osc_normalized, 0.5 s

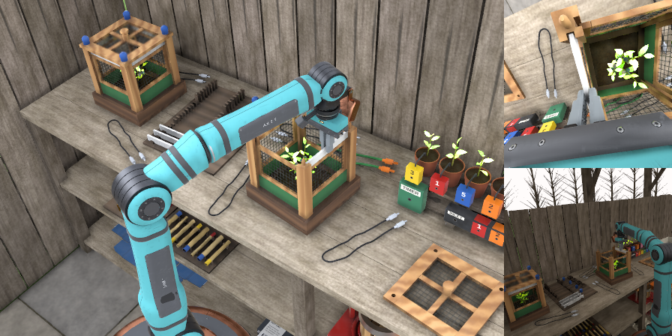R 594 -176 1103, 0 0 -100, 6 100 0, 7. Base. Camera -481 -971 2298, 51 52 -69, 66 -75 -9

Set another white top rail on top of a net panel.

[0.000, 0.004, 0.011, 0.000, 0.005, 0.000, 0.66, 0.000, 0.000, 0.000]
